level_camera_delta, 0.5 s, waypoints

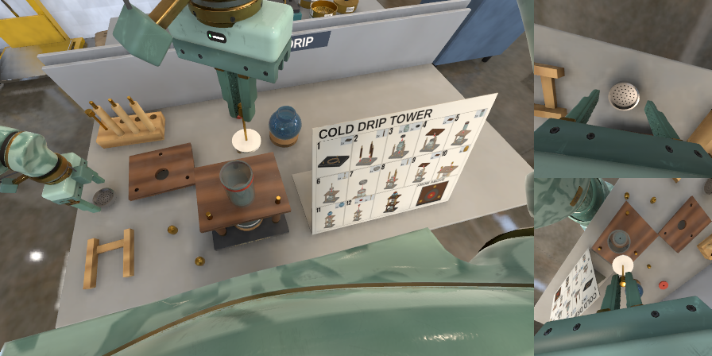R -35 211 218, 1 100 1, -93 0 37, 10. L -474 530 225, 0 100 -1, -24 1 97, 80. Base. Camera 1294, 0 89 46, 100 0 0

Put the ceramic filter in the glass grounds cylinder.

R481514458499500501490 L500500500
